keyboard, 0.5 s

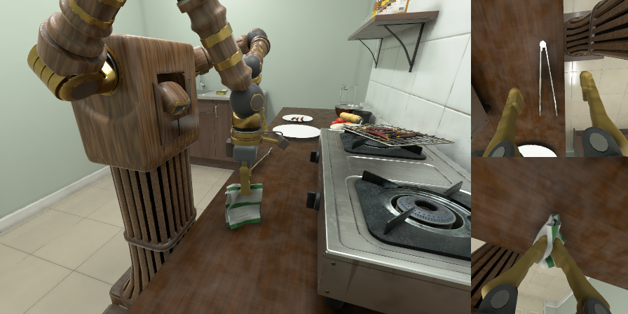R 22 280 465, 0 100 0, -16 0 -99, 3. L 46 222 755, -2 100 -8, -99 0 15, 100. Camera 369, -1 39 92, 100 1 0

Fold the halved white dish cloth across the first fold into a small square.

R> d11 f50 w68 x3
